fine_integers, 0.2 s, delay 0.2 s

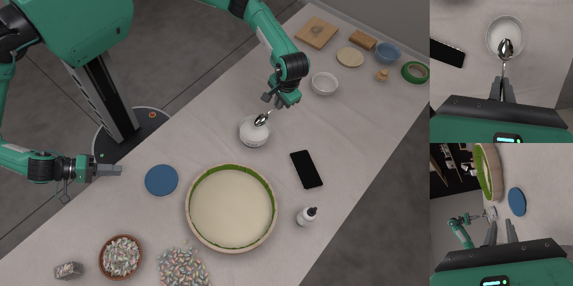R 495 -258 123, 58 71 -39, -26 -30 -92, 20. L 727 272 165, -6 9 -99, -96 28 8, 8. Camera 968 -314 976, -32 35 -88, 73 68 0
49465,-25786,12298,-18829,6781,-4331,1967,72749,27234,16470,-18729,25071,1700,750

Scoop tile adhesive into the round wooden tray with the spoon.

49472,-25779,12295,-18830,6780,-4336,1967,72656,27182,13981,-18222,24386,2419,0
